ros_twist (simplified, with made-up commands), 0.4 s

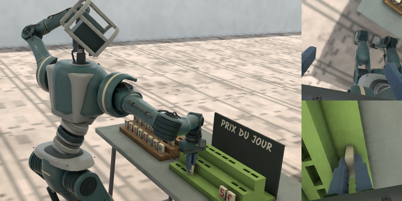R 250 -446 62, 0 1 -100, -95 30 0, 11. L 268 277 434, 1 0 -100, 0 -100 0, 110. Base. Camera -1053 -1325 846, 72 62 -31, 66 -75 4

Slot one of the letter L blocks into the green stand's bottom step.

right_twist: {linear: {x: 0.000, y: 0.000, z: 0.000}, angular: {x: 0.00, y: 0.00, z: 0.00}}
right_gripper: {position: 0.025}
left_twist: {linear: {x: 0.000, y: 0.000, z: 0.000}, angular: {x: 0.00, y: 0.00, z: 0.00}}
left_gripper: {position: 0.110}
cmd_vel: {linear: {x: 0.000, y: 0.000}, angular: {z: 0.000}}
